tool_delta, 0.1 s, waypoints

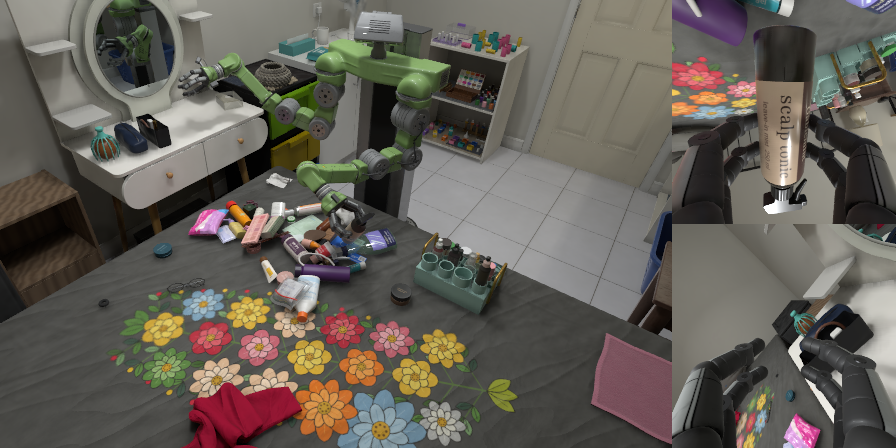R -612 699 1789, -72 17 -67, -37 72 58, 40, tips 18 -28 147, 18 28 146, -18 28 147, -18 -28 147. L 96 944 1180, 67 52 -54, 72 -25 65, 46, tips 19 30 146, 18 -32 146, -18 -32 146, -18 30 146. Base. Camera 1163, 2 62 79, 100 -3 0

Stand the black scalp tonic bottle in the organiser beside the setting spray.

R500500500500500500501t500499500i500500500m500500500r500500500 L445545579477485480486t500467486i500547477m500547478r500455478 B501500500
